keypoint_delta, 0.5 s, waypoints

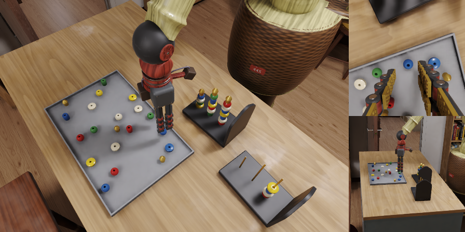R -39 582 376, 1 100 1, 37 1 -93, 39. Base. Camera 668, 0 83 55, 100 0 0

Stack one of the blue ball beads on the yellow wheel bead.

R502546498499499500499499500 B500500500
